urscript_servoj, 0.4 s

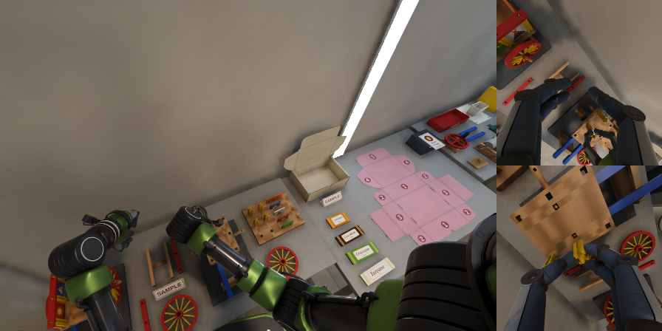R joints -47 11 95 -31 -85 -126, 438 94 999, -7 -1 -100, -98 18 7, 7, tips 0 -12 144, 12 15 147, -12 10 145. L joints 20 -16 138 29 -75 130, 443 299 1121, 32 14 -94, 84 -50 22, 26, tips 0 22 145, 12 -20 146, -12 -21 146. Torso joints 794. Base. Head -10 51. Camera 108 -11 1793, 61 -11 -78, -17 -98 0
servoj([-0.8263, 0.1842, 1.6519, -0.5331, -1.4906, -2.1971]) # right
rq_move(240) # right
set_thumb([0.000, -0.012, 0.144]) # right
set_index([0.012, 0.015, 0.147]) # right
set_middle([-0.012, 0.010, 0.145]) # right
servoj([0.3409, -0.2774, 2.4113, 0.5033, -1.3072, 2.2737]) # left
rq_move(203) # left
set_thumb([0.000, 0.022, 0.145]) # left
set_index([0.012, -0.020, 0.146]) # left
set_middle([-0.012, -0.021, 0.146]) # left
set_torso([0.794])
set_base([0.000, 0.000, 0.0000])
set_head([-0.1736, 0.8972])

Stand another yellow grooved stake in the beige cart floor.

servoj([-0.8264, 0.1790, 1.6229, -0.5336, -1.4607, -2.1798]) # right
rq_move(255) # right
set_thumb([0.000, -0.006, 0.143]) # right
set_index([0.012, 0.004, 0.143]) # right
set_middle([-0.012, 0.008, 0.144]) # right
rq_move(204) # left
set_index([0.012, -0.021, 0.146]) # left
set_middle([-0.012, -0.020, 0.146]) # left
set_base([0.000, 0.000, -0.0002])
